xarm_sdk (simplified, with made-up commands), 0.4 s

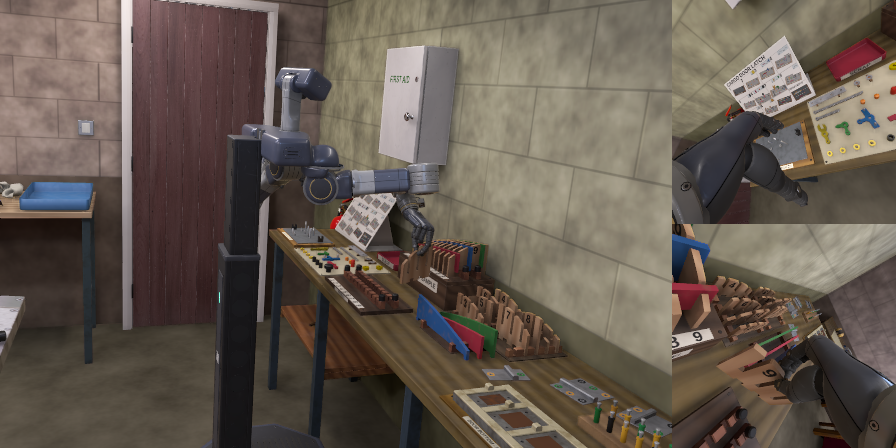R 447 -168 206, -19 -18 -97, 47 -88 7, 0, tips 15 40 124, 24 55 126, 6 55 125, -10 43 56, -22 41 51. L 221 611 288, -1 0 -100, -97 -26 1, 96, tips 15 12 123, 21 -106 124, 4 -106 125, -13 -107 122, -28 -104 102. Base. Camera -466 -1918 710, 32 92 -22, 95 -32 7
right.set_servo_cartesian([446.7, -168.0, 205.6, 175.8, 14.6, 26.9])
right.set_gripper_position(4)
right.move_thumb(15.3, 39.7, 124.1)
right.move_index(23.7, 55.1, 125.6)
right.move_middle(6.4, 55.1, 125.5)
right.move_ring(-10.3, 43.0, 56.2)
right.move_little(-21.8, 41.4, 50.8)
left.set_servo_cartesian([221.0, 610.8, 288.0, 179.6, 0.1, -75.0])
left.set_gripper_position(850)
left.move_thumb(15.1, 12.1, 123.1)
left.move_index(21.1, -105.7, 124.2)
left.move_middle(4.0, -106.2, 125.3)
left.move_ring(-12.5, -106.9, 121.6)
left.move_little(-28.1, -104.4, 102.2)
base.move(0.0, 0.0, 0.0)

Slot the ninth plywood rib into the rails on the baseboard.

right.set_servo_cartesian([392.3, -143.0, 183.1, 176.1, 14.8, 9.4])
right.set_gripper_position(0)
right.move_thumb(16.4, 53.9, 119.0)
right.move_index(22.0, 47.4, 122.6)
right.move_middle(5.8, 48.8, 122.3)
right.move_ring(-10.4, 43.3, 56.1)
right.move_little(-21.5, 41.4, 50.7)
left.set_servo_cartesian([221.2, 610.6, 288.4, 179.5, 0.1, -75.0])
base.move(-0.2, -0.1, 0.0)
